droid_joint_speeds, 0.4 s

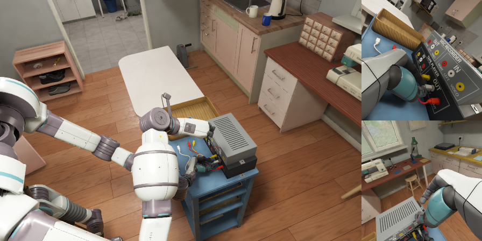R joints 70 38 -56 120 24 -93 119, 725 -73 403, 48 47 -74, 70 -71 0, 12, tips 21 35 153, 23 81 155, 9 54 93. L joints 42 2 -59 70 -44 -87 172, 788 -31 49, 94 -5 -35, -4 -100 4, 0, tips 21 -47 153, 24 -71 155, 9 -54 85. Torso joints 555. Base. Camera 455 -670 1113, 20 68 -71, 93 -35 -7

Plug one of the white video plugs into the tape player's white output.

[0.00, 0.00, 0.00, 0.00, 0.00, 0.00, 0.00, 0.90, 0.000, 0.000, 0.000, 0.000, 0.000, 0.000, 0.000, 0.000, 0.000, 0.00, 0.00, 0.00, 0.00, 0.00, 0.00, 0.00, 1.00, 0.001, -0.003, 0.000, 0.002, 0.006, -0.001, 0.000, -0.001, -0.007, 0.000, 0.000, 0.000, 0.000]
